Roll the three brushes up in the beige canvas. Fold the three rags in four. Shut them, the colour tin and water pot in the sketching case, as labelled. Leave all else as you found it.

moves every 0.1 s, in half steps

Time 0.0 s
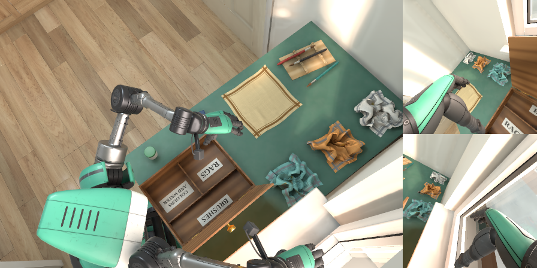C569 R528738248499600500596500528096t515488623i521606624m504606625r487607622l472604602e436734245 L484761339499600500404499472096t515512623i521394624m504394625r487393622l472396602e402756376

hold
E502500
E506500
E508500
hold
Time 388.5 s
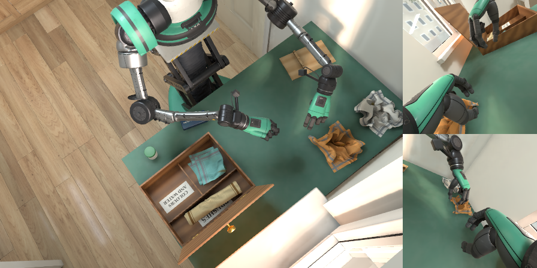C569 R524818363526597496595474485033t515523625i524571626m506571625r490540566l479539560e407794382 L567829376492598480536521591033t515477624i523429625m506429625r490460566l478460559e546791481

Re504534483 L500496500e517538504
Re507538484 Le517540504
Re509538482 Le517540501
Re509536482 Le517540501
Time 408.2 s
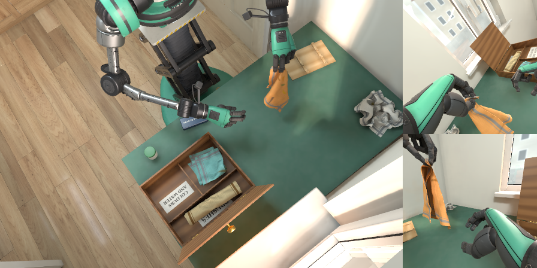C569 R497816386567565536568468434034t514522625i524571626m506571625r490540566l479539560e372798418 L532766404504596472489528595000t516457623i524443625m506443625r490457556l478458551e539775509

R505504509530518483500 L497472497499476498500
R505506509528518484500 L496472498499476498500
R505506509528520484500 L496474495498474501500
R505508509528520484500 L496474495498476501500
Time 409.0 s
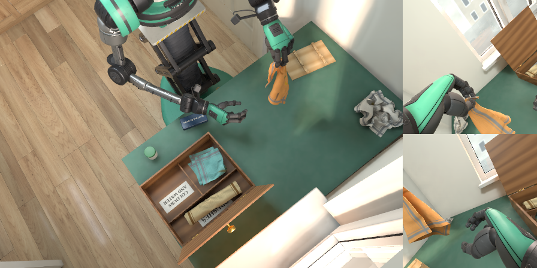C569 R500817390588530536541488409034t514522625i524571626m506571625r490540566l479539560e375806436 L531754403514595473458530585000t516457623i524443625m506443625r490457556l478458551e538771498

R508508509528518484500 L496474495498476501500
R506508508527518485500 L498474494499478498500
R505504506518512490500 L496484495499486498500
R501502502507504496500 L499494498
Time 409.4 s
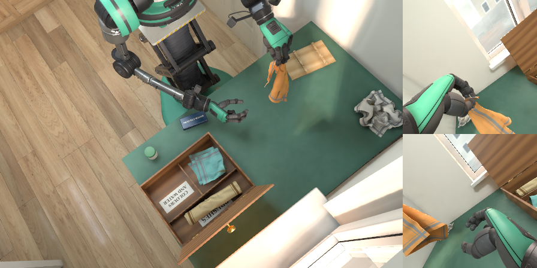C569 R501818391594517530531500405034t514522625i524571626m506571625r490540566l479539560e378809445 L530750402517595474447531579000t516457623i524443625m506443625r490457556l478458551e537768492

L500500500500498500500
hold
hold
hold
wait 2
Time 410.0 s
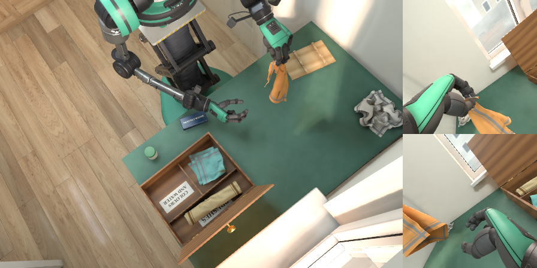C569 R501818391594517531531500405034t514522625i524571626m506571625r490540566l479539560e378809445 L531750402518595474447531579000t516457623i524443625m506443625r490457556l478458551e537768492

R507484502498492510500e510500494
R514470501497484518500m500499500e516498479
R517464499496482524500e521496466
R517466499496480524500t501501500i500499500e524494460
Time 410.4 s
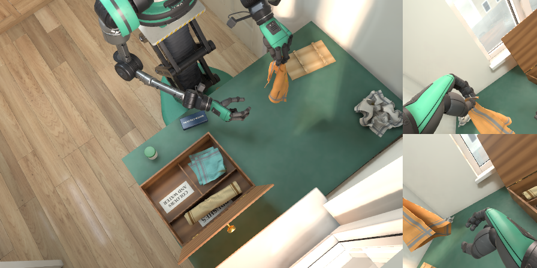C569 R504813391587529540541503409033t514522625i524571626m506571625r490540566l479539560e381809441 L531751402518595474447531579000t516457623i524443625m506443625r490457556l478458551e537768492

R520466502496480524500e527492457
R521466503496480524500
R522468505496480524500
R522470505495480522500
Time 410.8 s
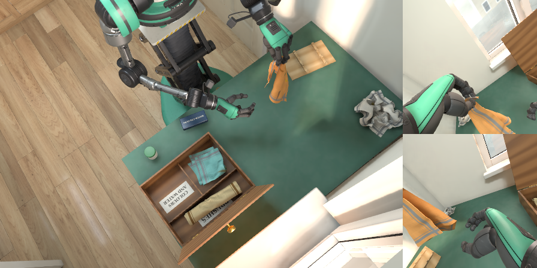C569 R508807393574544551553508415032t515523625i524570626m506570625r490540566l479539560e387806432 L531750402518595474447531579000t516457623i524443625m506443625r490457556l478458551e537768492

R524472506495480522500
R525472508496480524500t500501500i500499500m500499500
R527474511496480524500
R529476513496480524500m499500500
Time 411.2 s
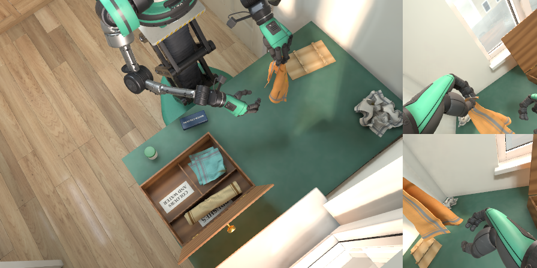C569 R513803395558556559562516423031t515524625i524569626m506570625r490540566l479539560e395801421 L531750402518595474447531579000t516457623i524443625m506443625r490457556l478458551e537768492

R530478514495480522500m500499500
R530480514495482522500e545458454
R525488518496488514500e528464461
R521494519e515480480
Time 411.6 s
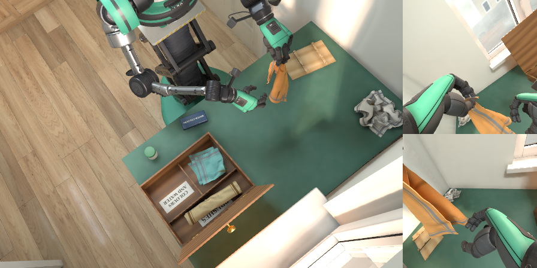C569 R518800398544564563568522430030t515524625i524569626m506569625r490540566l479539560e404794412 L531751402518595474447531579000t516457623i524443625m506443625r490457556l478458551e537768492

R519500523e512496498
R522498523e510494497 L498498501
R521498522e509490492
R519498520e508490491
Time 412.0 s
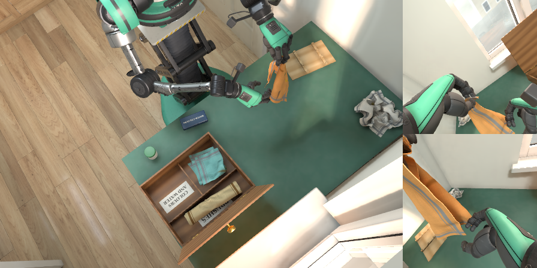C569 R522800402544564563568522430030t515524625i524569626m506569625r490540566l479539560e406792411 L531750402518595474447531579000t516457623i524443625m506443625r490457556l478458551e537768492

R517500520e508492494
R515500518e508492494
R510498512e506494495
hold
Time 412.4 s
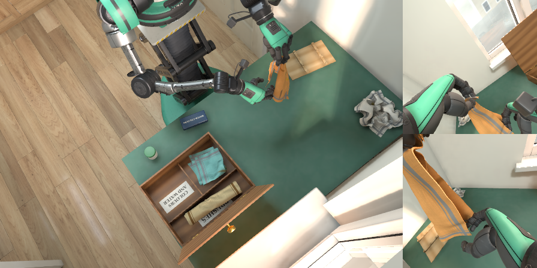C569 R525800405544564563568522430030t515524625i524569626m506569625r490540566l479539560e407790410 L531750402518595474447531579000t516457623i524443625m506443625r490457556l478458551e537768492

hold
hold
R500500500
hold
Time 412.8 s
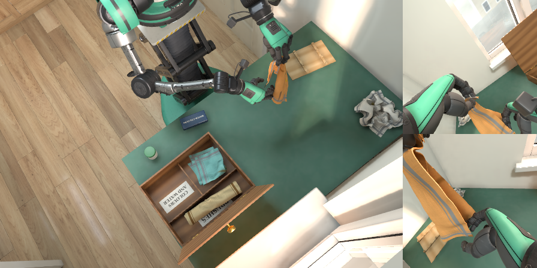C569 R525800405545564563568522430030t515524625i524569626m506569625r490540566l479539560e407791410 L531750402518595474447531579000t516457623i524443625m506443625r490457556l478458551e537768492

hold
hold
hold
hold
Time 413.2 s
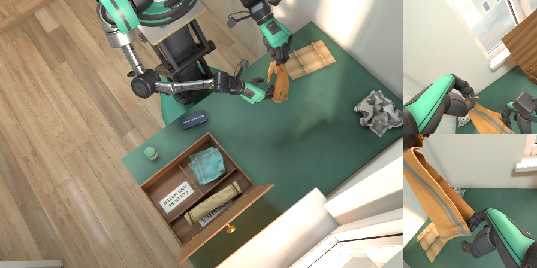C569 R525800405545564563568522430030t515524625i524569626m506569625r490540566l479539560e407791410 L531750402518595474447531579000t516457623i524443625m506443625r490457556l478458551e537768492

hold
hold
hold
hold
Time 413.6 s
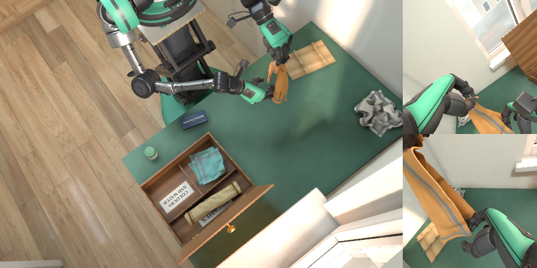C569 R525800405545564563568522430030t515524625i524569626m506569625r490540566l479539560e407791410 L531750402518595474447531579000t516457623i524443625m506443625r490457556l478458551e537768492

hold
hold
hold
hold
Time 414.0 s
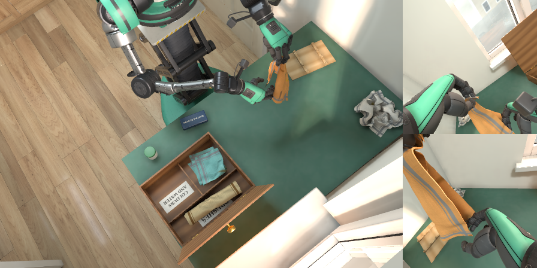C569 R525800405545564563568522430030t515524625i524569626m506569625r490540566l479539560e407791410 L531750402518595474447531579000t516457623i524443625m506443625r490457556l478458551e537768492

hold
hold
hold
hold
hold
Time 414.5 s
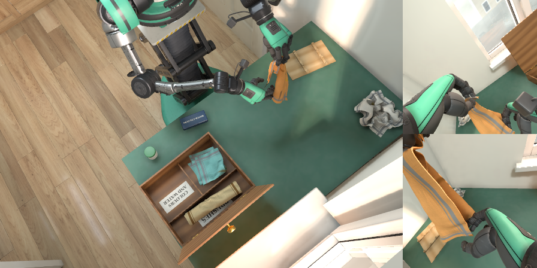C569 R525800405545564563568522430030t515524625i524569626m506569625r490540566l479539560e407791410 L531750402518595474447531579000t516457623i524443625m506443625r490457556l478458551e537768492

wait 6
R503498500t500504500i500496500m500497500
R506498498t500505499i500497499m500498499l500500499
Rt500502500i500497500m500498500l500499500
R503500500t500502500i500498500m500498500
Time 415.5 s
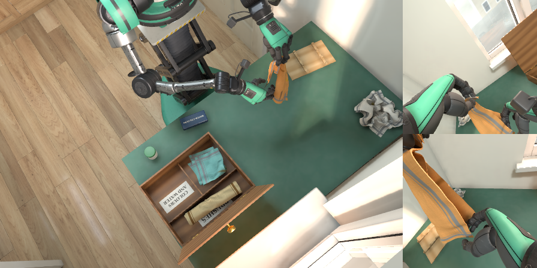C569 R526800405544564563568522430023t515528624i524566625m506567625r490540566l479539559e408790410 L531750402518595474447531579000t516457623i524443625m506443625r490457556l478458551e537768492

Rt500505499i499497500m500498500r500500499l500500499
Rt500501500i500498500m500499500r500501500l500501500
Rt500502500r500501500
Rt500506498i500496499m500497499r500500499l501500499
Rt499500500i500499500m500500501r500499500l501500500
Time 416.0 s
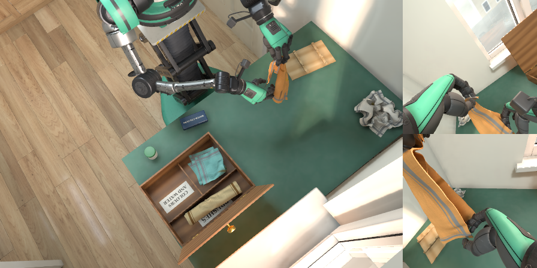C569 R526800405545564563568522430018t515531624i524563625m506565625r490541566l479539559e408790410 L531750402518595474447531579000t516457623i524443625m506443625r490457556l478458551e537768492

Rt500505498i499497499m500497499r500500499l500500499
Rt500497502i500501501m500500501r500500501l500500501
Rt500501500i500499500m500499500
Rt501505499i500497499m500497499r500500498l500500499
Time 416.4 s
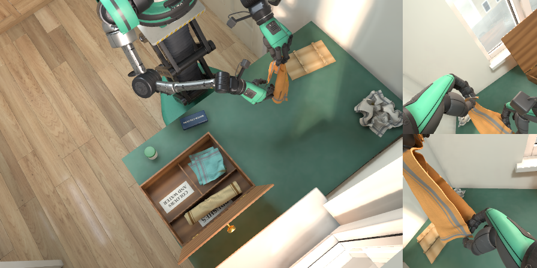C569 R526800405545564563568522430015t515532624i523562625m506563625r490540566l479539560e408790410 L531750402518595474447531579000t516457623i524443625m506443625r490457556l478458551e537768492

Rt500502500i500498500m500496500r500500501l501500500
Rt500504499i500498499m500498499r500500499
Rt499497501i500501501m500500501r500500501l500500501
Rt500501500i500499500m500499500
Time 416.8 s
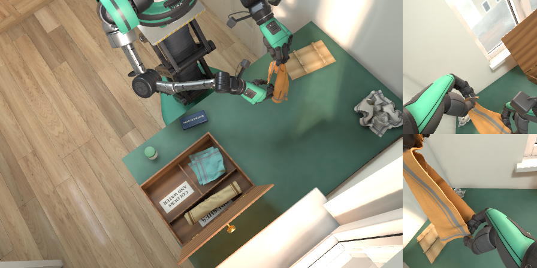C569 R526800405545564563568522430010t515535623i523560625m506561625r490540565l479539559e408790410 L531750402518595474447531579000t516457623i524443625m506443625r490457556l478458551e537768492

Rt501507498i500497499m500496499r500500498l500500498
Rt500500501i500499500m500499500r500500501l501500500
Rt500504499i500498499m500498499r500500499l500500499
Rt499496502i500501501m500501501r500500502l500500501
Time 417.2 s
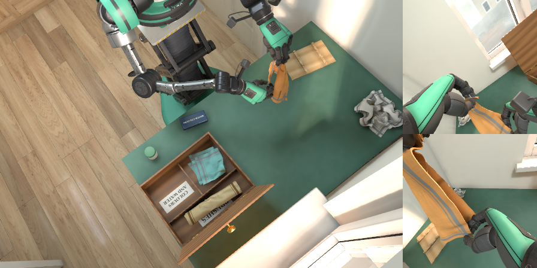C569 R526800405545564563568522430006t516537623i523558625m506558624r490540565l479539559e408790410 L531750402518595474447531579000t516457623i524443625m506443625r490457556l478458551e537768492

Rt500503499i500499500m500498500r499500500
Rt500498501i500501501m500500501r500500501
Rt500502500
Rt500507498i499497499m500497499r500500498l500500498
Rt501509497i499495498m500496498r500500497l501500497
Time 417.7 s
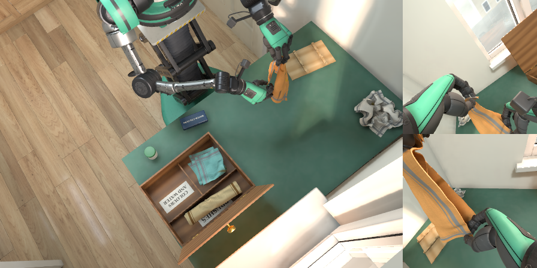C569 R526800405545564563568522430000t515541623i523557625m506556624r490540565l479539558e408790410 L531750402518595474447531579000t516457623i524443625m506443625r490457556l478458551e537768492

Rt501513495i499493498m499493497
Rt501511496i499494498r500500497l501501497
Rr500500497
Rl500500498
Rt502510496m500496498r500500497l500500498
Rl500500498
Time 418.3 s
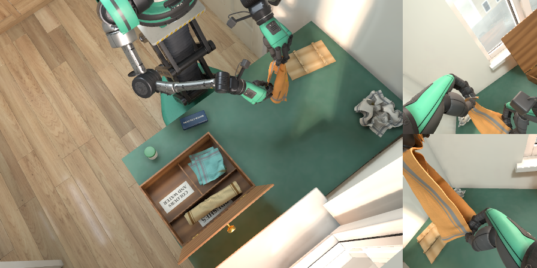C569 R526800405545564563568522430000t515544622i523556624m506554623r490540560l479540554e408790410 L531750402518595474447531579000t516457623i524443625m506443625r490457556l478458551e537768492

Ri499494498r500501497l500501498
Rl500501498
hold
Rr500501499l500501499
Rl500501499
Rr499501499
Rr499501499
hold
R499498498r500502499 L501498502
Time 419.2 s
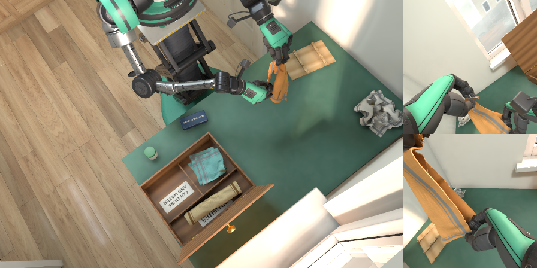C569 R526800405545564563568522430000t515544622i523556625m506554623r490542556l478542551e408790410 L531750402518595474447531579000t516457623i524443625m506443625r490457556l478458551e537768492

R496494495497502503500 L511496507500502500500
R492488491493504504500 L520492515
R490484488488506505500 L528490521497504500500
R487480487485506504500 L530492524497504500500
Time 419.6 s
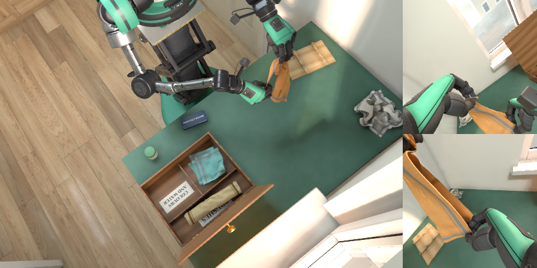C569 R524798403545568558565520427000t515544622i523556625m506554623r490543556l478542551e408789409 L534749404517595473448532579000t516457623i524443625m506443625r490457556l478458551e538768495

R486478486484506506500 L532496526499504498500
R486478483484508506500 L535500526499504498500
R487478482484508506500 L537504529497506497500
R486476483482508507500 L537510529496506498500
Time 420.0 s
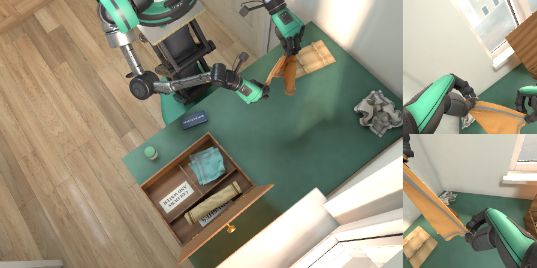C569 R522794399545576548561514422000t515544622i523556625m506554623r490543556l478542551e407787406 L541749409517594471451533581000t516457623i524443625m506443625r490457556l478458551e540769503

R486474483481508508500 L537516532496506498500
R486474483480510507500 L535522533497506500500
R487474485480510507500 L534532531499506498500
R488472486480510507500 L531538531497506497500
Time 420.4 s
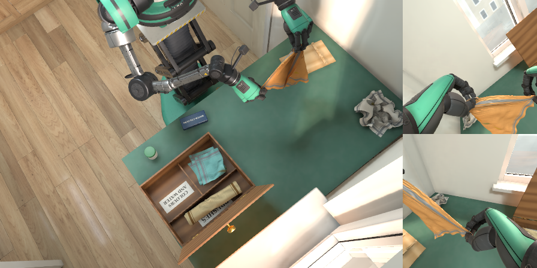C569 R519789395543584534555505417000t515544622i523556625m506554623r490543556l478542551e407784404 L548754415516593469455535582000t517457623i524443625m506444624r490457556l478458551e541773515

R490472488479510509500 L529546528496506498500m500505498
R491470489478510508500 L526552528496506498500
R494472492478510508500 L522558526497506497500
R494472492478510508500 L516562523497506497500
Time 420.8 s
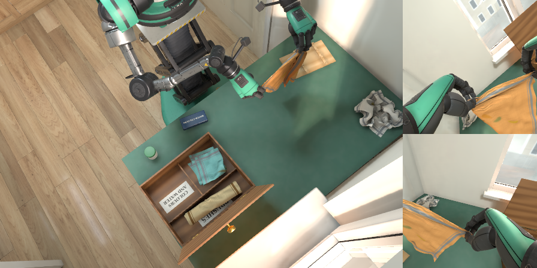C569 R517784393541589519550496413000t516544622i523556625m506554623r490543556l478542551e409781401 L553763420516592465459538583000t518458623i524443625m506444624r490457556l478458551e538777529

R496472493478510508500 L511566519497506497500
R499470496478510508500 L506568516497506497500
R502470499476510509500 L496570517497506497500
R503472500476512509500 L487572519499506498500
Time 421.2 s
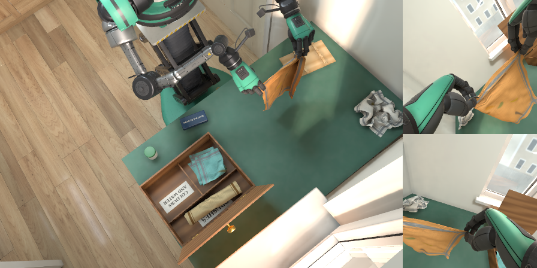C569 R517778392535594500544484412000t517544622i523557625m506554623r490543556l478542551e414776400 L554779424516591462464541584000t520457623i524442625m506445624r490457556l478458551e533781540

R504472502478512508500m500496499 L479570518499506498500
R505472503480510507500t500511496 L473568512499506498500
R505472503480510507500e529470497 L467564507497506497500
R507472505480510507500i499493497 L463560502499506498500
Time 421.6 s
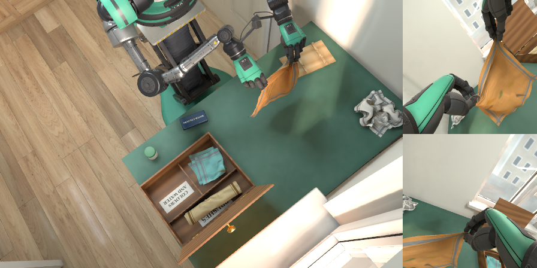C569 R518773392530594484539472412000t518541623i523556625m506552623r490543556l478542551e420771400 L548791426515590459468544584000t522455622i525441625m506446624r490457556l478458551e527785547

R508472506480510507500t499514495m500497499 L462554498499506498500
R511474509482510507500t499515494i499494498 L459548495499506498500
R512474508482510507500 L458544491499506498500
R512474508484508506500 L459538488
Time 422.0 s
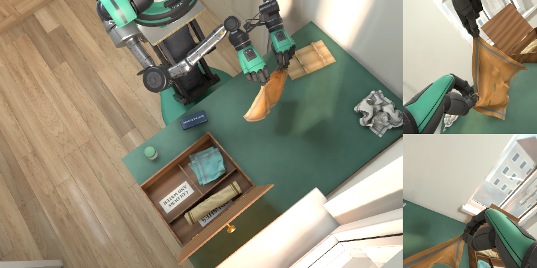C569 R520769394524593471535464414000t518540624i523553624m506552623r490543556l478542551e427766401 L541799425514589457471546584000t522454622i525440625m506446624r490457556l478458551e521789549

R511478509484506506500m500496498 L459530485500504500500
R509478508485506504500 L460526484500504500500
R509478508487506503500 L465522483502504499500
R507480505488506502500 L469518484502504499500
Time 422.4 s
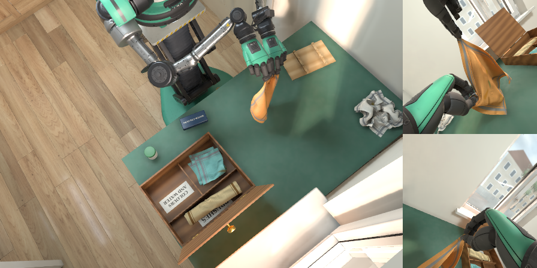C569 R522764395518589459532455417000t516542623i522552624m506550622r490543556l478542551e432762403 L532805422513588455474547585000t521454622i524440626m506446624r490457556l478458551e517794546

R505488503 L481510490
Rm499497499
hold
Rt499498502i501499501m500499502r500497510l501497509
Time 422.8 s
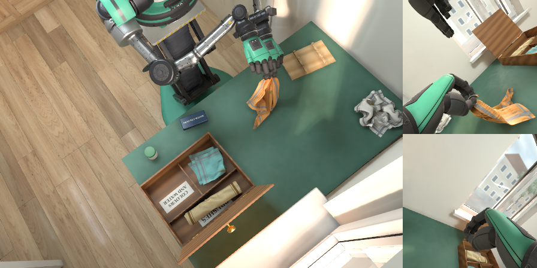C569 R523763395517588456531453417000t515545622i523553624m506551623r490543556l478542551e433761404 L530806420513588455476547585000t521455622i524441625m506446624r490457556l478458551e516795545

Rt500498502
R496502498503498500500t500494502i501502501m501504502r500498509 L503494500
R484508493510494497500r500499503l500500502 L508480501500498500500
R474516485516492492500t499495500i500504500m500506501r500500501 L516466500501494502500
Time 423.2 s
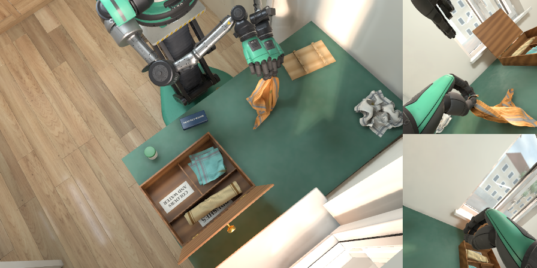C569 R522763395518589458532454417000t516541624i524554625m506552625r490540566l479539559e431762403 L530805420513589455475547585000t521455622i524441625m506446624r490457556l478458551e517794545

R470520483519492489500m500503500 L519458497503492503500
R470522483521492491500t500497500i500503500m500503500 L516456494504492502500
R474522485521490491500e452526483 L515458496503494500500
R476524486521490491500t500498500i500502500m500502500 L513458494504494502500
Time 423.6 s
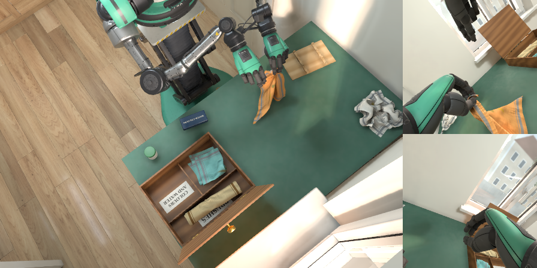C569 R516768392527592474535465413006t515536625i524558625m507558625r490540566l479539559e422769399 L534796420514590458470544584000t521455622i524441625m506446624r490457556l478458551e520794540

R477526488521490491500 L513458494504494502500
R477528488521490491500t500498500i500502500m500502500 L510456494504492502500
R480530488521492491500 L508456491503492500500
R481530490521492491500t500497500i500502500m500502500 L507456489503494500500
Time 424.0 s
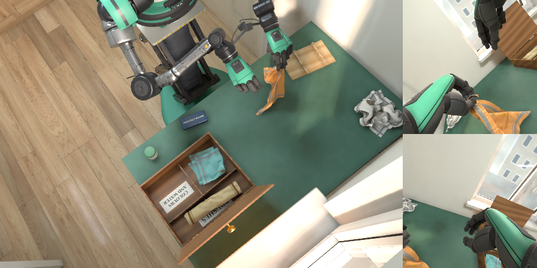C569 R512773391534593488538474411009t515535624i524559625m507559625r490540566l479539559e412775398 L536789419515591461466542584000t520455622i524441625m506446624r490457556l478458551e524793534

R481532490521490491500t500498500m500502500 L507458489503494503500
R482532491521490491500t500498500i500502500m500502500 L507458489503492503500
R484532493521490491500i500502500m500502500 L505456488504492502500
R485532494521490491500t500498500i500503500m500502500 L501456486504494502500
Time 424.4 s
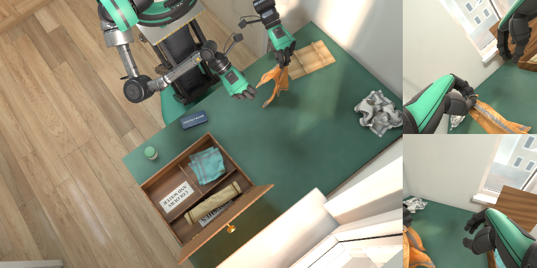C569 R509781390542591506543486411014t515532624i524562625m507562625r490540566l479539559e403781399 L538779416516592464461539583000t520455622i524441625m506446624r490457556l478458551e527791525

R486534493521492491500i500502500 L500456484503494500500
R486536493521492491500t500497500i500502500m500502500 L500458484503494500500
R488536495521490491500 L499458483504494502500
R491536495521490491500t500497500i500502500m500503500 L496460483503492503500
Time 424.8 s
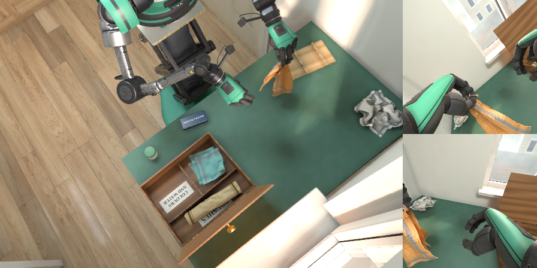C569 R507787389546586520548495412019t515530624i524564625m507564625r490540566l479539559e394785401 L538771413517593467458537583000t520455622i524441625m506446624r490457556l478458551e530788515

R492536496521490491500e465512508 L493460480503492503500
R492536496519492489500t501498500i500503500m500503500e465510508 L492462481503494500500
R493536495521492488500i500502500 L489462478503494500500
R496538498522490489500t500498500i500502500m500502500 L486464477504494502500
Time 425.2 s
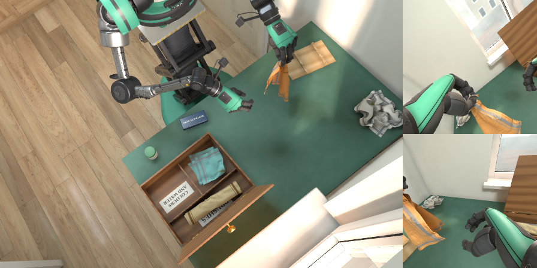C569 R505795389551577537554505416025t515527625i524567625m507567625r490540566l479539559e388788403 L536763409517594470453535581000t520455622i524441625m506446624r490457556l478458551e531784504

R497538500521490491500 L482466476504492502500
R500536500521490491500t500497500i500502500m500502500 L478470474504492502500
R503538503521492491500t500498500 L476476471501494502500
R504530502516492492500 L477482475501496502500
